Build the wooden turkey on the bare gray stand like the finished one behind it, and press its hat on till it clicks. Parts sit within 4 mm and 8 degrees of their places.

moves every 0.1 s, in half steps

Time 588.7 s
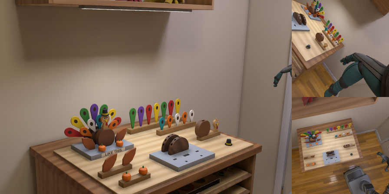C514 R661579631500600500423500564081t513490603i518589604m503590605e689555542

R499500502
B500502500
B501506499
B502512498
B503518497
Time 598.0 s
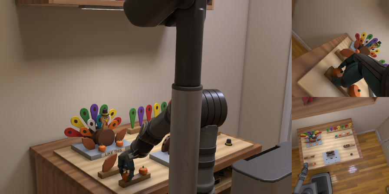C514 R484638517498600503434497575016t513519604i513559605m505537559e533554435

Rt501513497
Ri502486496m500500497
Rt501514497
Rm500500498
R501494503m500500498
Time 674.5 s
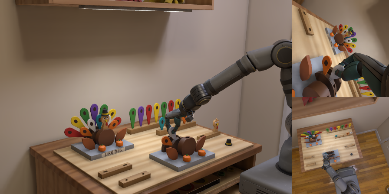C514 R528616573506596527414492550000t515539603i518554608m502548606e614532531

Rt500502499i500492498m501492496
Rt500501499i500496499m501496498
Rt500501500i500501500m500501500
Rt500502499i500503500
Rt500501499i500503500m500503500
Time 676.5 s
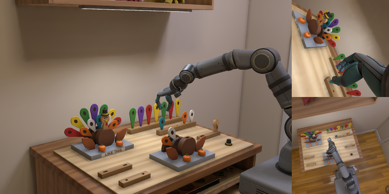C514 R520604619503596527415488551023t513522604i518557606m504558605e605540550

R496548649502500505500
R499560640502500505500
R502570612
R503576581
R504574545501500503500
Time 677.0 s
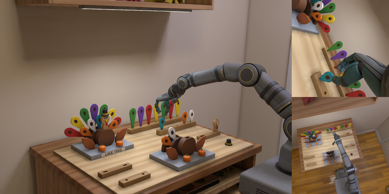C514 R520618644501596527415486551023t513522604i518557606m504558605e601556568

R504568522
R504558509
R503548504
R502530501
hold
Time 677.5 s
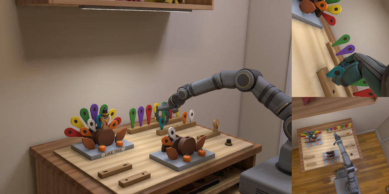C514 R521629646500596527415485551023t513522604i518557606m504558605e599562571

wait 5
R501498498
hold
hold
hold
Rt500506500i500495500m500494500
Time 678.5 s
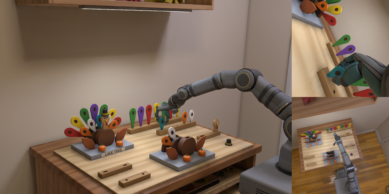C514 R521629646500596527415485551023t513522604i518557606m504558605e599562571

Rt500512499i501495500m500495501
Rt500512499i501495500m500495501
Rt501513498i500495500m500494500
Rt502510498i500495500m500494499
Rt502509497i499495500
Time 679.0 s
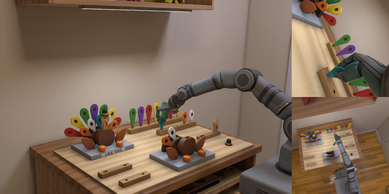C514 R521629646500596527415485551002t514536603i518551606m504550606e599562571

Rt502513495m500495498
Rt502517492i499495499m500493497
Rt502518491i500493498m500491496
Rt502519490
Rt502519490m500490496
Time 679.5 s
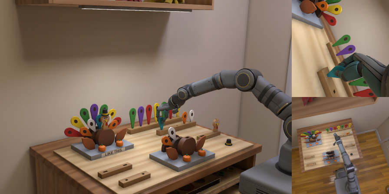C514 R521629646500596527415485551000t515539602i518553607m503549606e599562571

Rt501519489m501490495
hold
R502496501
R502484501
R500468500
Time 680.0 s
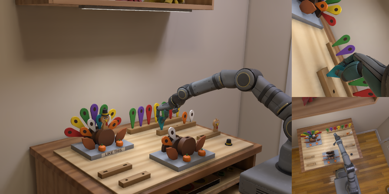C514 R521628646500596527415485551000t515540602i519554607m503549606e599562571

R501448498
R503436490
R510422469
R516416440
R522416407
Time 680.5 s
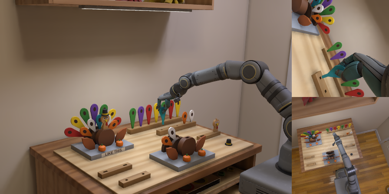C514 R522613639500596528415485551000t516540602i519554607m503549606e602553566

R527422383
R531434367
R533444359
R535456356
R533466355
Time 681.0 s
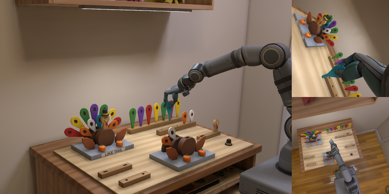C514 R528600611499596528415484551000t516540602i519554607m503549606e612535546

R534480353
R533492355
R530512369
R525528393
R517538430
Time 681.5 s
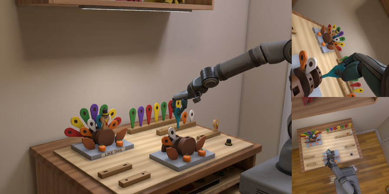C514 R535601583499596528415485551000t516540602i519554607m503549606e625529531

R510538460
R504528484
hold
R500504500
hold
hold
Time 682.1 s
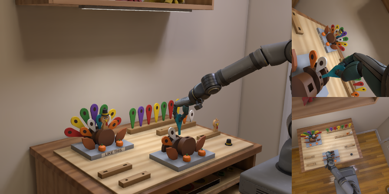C514 R535605579500596528415485551000t516540602i519554607m503549606e625529531

hold
hold
R501500503
R500500504
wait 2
R501500503
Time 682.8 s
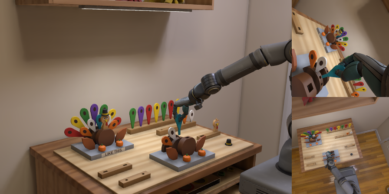C514 R535605579500596527415485551000t516540602i519554607m503549606e625529531

hold
hold
R503500504501498503500
R505502503502492505500
R508506502503488508500
R509508500502486510500
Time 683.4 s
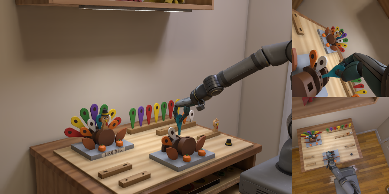C514 R536606580495596529414482547000t516540602i519554607m503549606e626529531

R506510501503488508500
R504512500
R502514501
R500514500
R500516500
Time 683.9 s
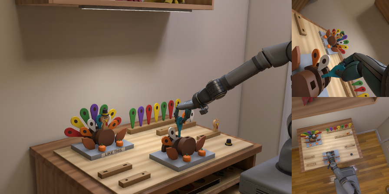C514 R536609579492595529412479543000t516540602i519554607m503549606e627529531

R502516501
R501516503
R501514503
R499514502
R499514502
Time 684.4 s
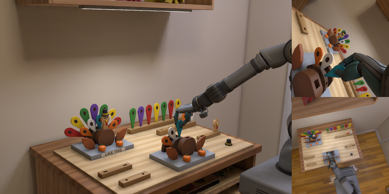C514 R536612579492595529412479543000t516540602i519554607m503549606e625529531

R501514503
R501512503
hold
hold
hold
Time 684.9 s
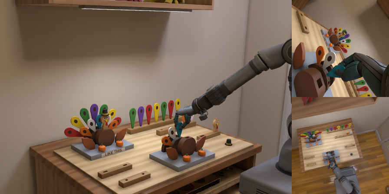C514 R536614579492595529412479543000t516540602i519554607m503549606e624529532

Rt499501500i499492498m500498499
Ri500497499m500499500
Rt500501500i500501500m500500499
Rt500501499i500502500m500501500
Rt500500499i500503500m500501500
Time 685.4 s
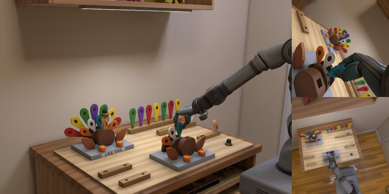C514 R536614579492595529412479543003t515538602i518556607m503551606e624529532

R502496501t500498500i500502500m500502500
R501484498t500495500i500505499m500504499
R501468498t499487501m500507499
R503450499t498487502i499501499m500505500
R503440506i499499499m500503500
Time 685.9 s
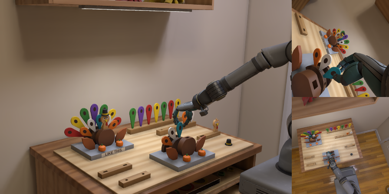C514 R537608579492595529412479543020t514526604i518560606m503557606e626529531

R508440527501500498500t498495501i500498499
R514448555503502495500t499497500
R520460594506504489500t499498500i500499500
R525472624508506484500m500499500
R528486644512506481500
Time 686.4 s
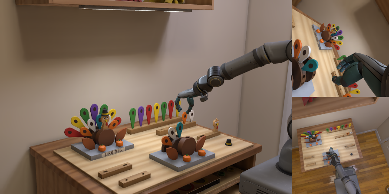C514 R540599595499595533412483545023t513522604i518558606m503557606e628529532

R531496652512506481500
R533504653511506483500
R533510653510506485500
R533516653509506487500
R533520653508506489500
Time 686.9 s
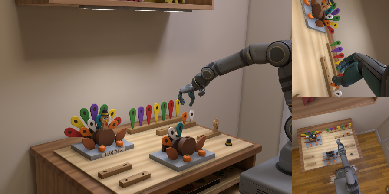C514 R548600628512591539413490548023t513522604i518557606m503557606e617533543

R534526651507504490500
R534530651506502492500
R533536648
R534540647504500497500
R534548642
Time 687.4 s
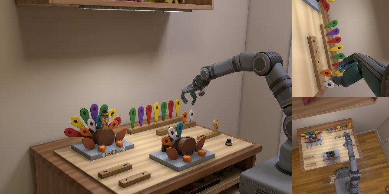C514 R555607660517590541413493549023t513522604i518557606m503557606e612545564

R533556635503500499500
R530566611
R524570583
R517568550
R513564527
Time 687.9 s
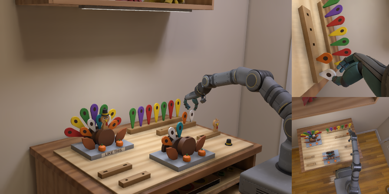C514 R560620679517589542413494550023t513522604i518557606m503557606e613564581

R510556512
R508546506
R505530503
hold
hold
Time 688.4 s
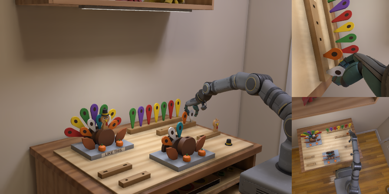C514 R562629681517589542413493549023t513522604i518557606m503557606e613569583

hold
hold
hold
hold
R499498497
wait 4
Rt499508501i501495501m500495501
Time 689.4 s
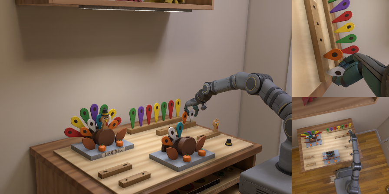C514 R562629681517589542413493549023t513522604i518557606m503557606e613568583

Rt500511499i501495500
Rt501513498i500495500m500494500
Rt502514497i499495500m500493499
Ri499495500
Rt502509497
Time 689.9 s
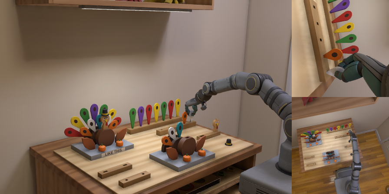C514 R562629681517589542413493549002t513536603i518552607m503549606e613568583

Rt502513495i500494499m501495498
Rt503517493i500493499m501494497
Rt502518492m501492496
Rt502519490m500490495
Rt501519489
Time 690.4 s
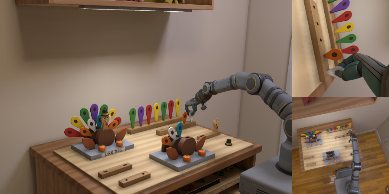C514 R562629681517589542413493549000t515539603i518553608m504549606e613568583

hold
hold
R500484500
R500466500
R500444496
